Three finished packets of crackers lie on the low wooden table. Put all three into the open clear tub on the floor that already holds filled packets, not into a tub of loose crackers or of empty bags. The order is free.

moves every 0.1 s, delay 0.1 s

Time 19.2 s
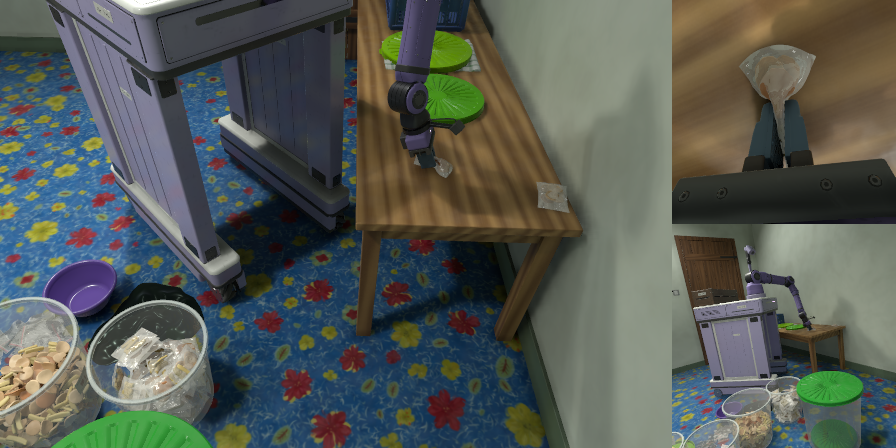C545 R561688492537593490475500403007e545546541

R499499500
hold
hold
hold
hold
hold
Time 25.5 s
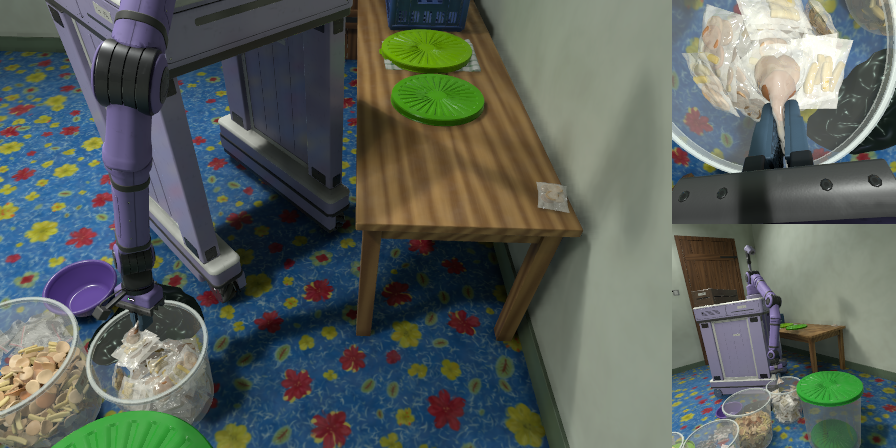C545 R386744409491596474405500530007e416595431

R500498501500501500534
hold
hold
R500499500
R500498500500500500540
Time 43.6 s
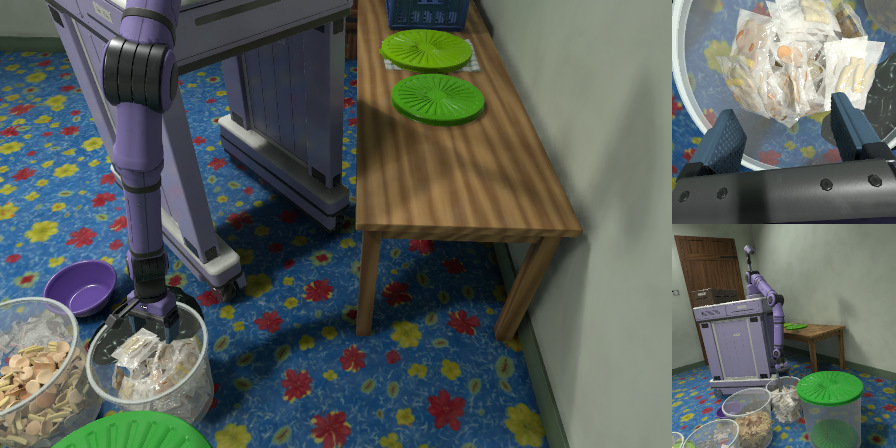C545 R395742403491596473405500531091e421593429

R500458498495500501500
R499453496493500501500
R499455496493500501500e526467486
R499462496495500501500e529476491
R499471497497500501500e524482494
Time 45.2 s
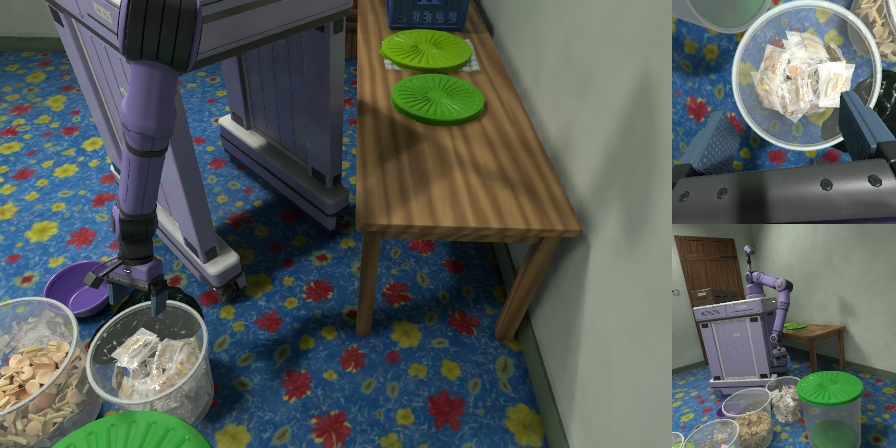C545 R394712400489592461405502531094e438568418

hold
hold
hold
hold
hold
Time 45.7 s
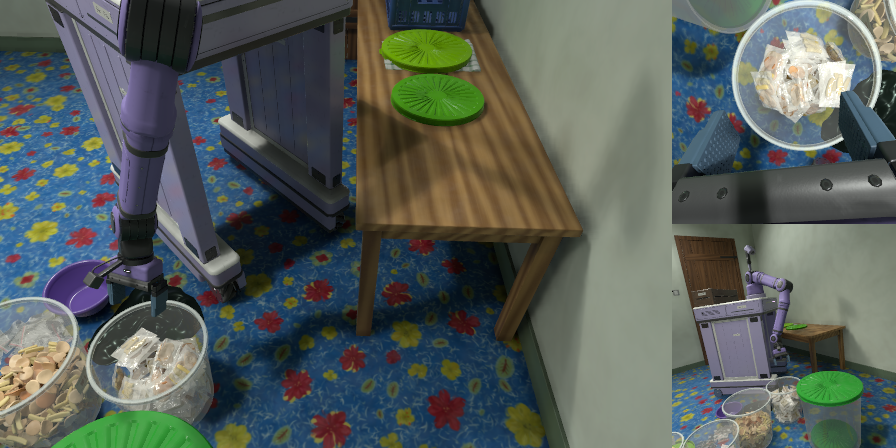C545 R394712400489592461405502531094e438568418

hold
hold
hold
hold
hold
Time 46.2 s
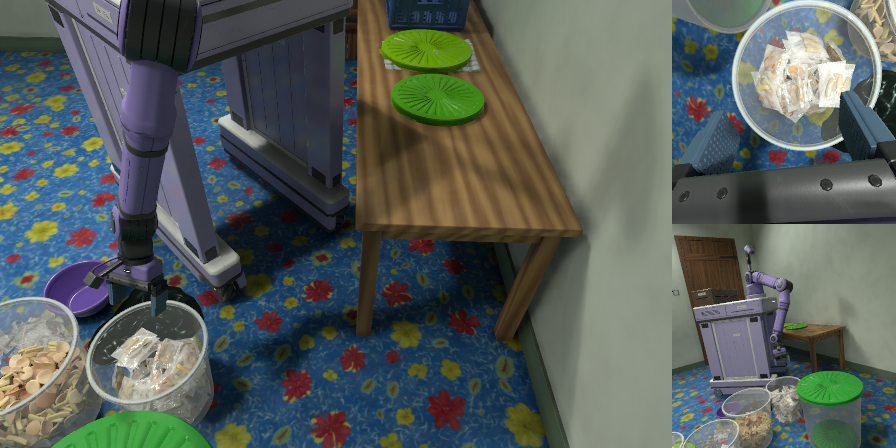C545 R394712400489592461405502531094e438568418

done
